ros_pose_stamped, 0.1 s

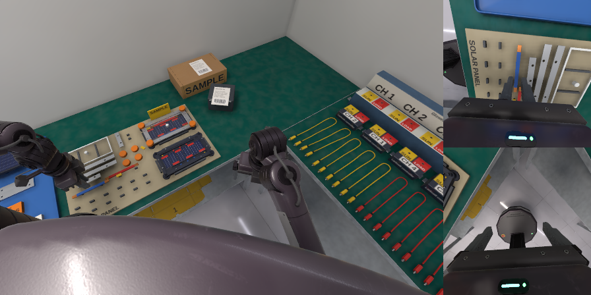R 374 -33 142, 0 0 -100, 0 -100 0, 110. L 265 542 70, 0 0 -100, 72 69 0, 17. Camera 120 18 720, 51 11 -85, 21 -98 0
right_pose: {position: {x: 0.3736, y: -0.0328, z: 0.1421}, orientation: {x: 1.000, y: 0.000, z: -0.001, w: 0.001}}
right_gripper: {position: 0.1100}
left_pose: {position: {x: 0.2650, y: 0.5420, z: 0.0703}, orientation: {x: 0.391, y: 0.920, z: -0.001, w: 0.003}}
left_gripper: {position: 0.0168}

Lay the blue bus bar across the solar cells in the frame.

right_pose: {position: {x: 0.3738, y: -0.0329, z: 0.1419}, orientation: {x: 1.000, y: 0.000, z: -0.001, w: 0.001}}
left_pose: {position: {x: 0.2652, y: 0.5417, z: 0.0682}, orientation: {x: 0.391, y: 0.920, z: 0.000, w: 0.002}}
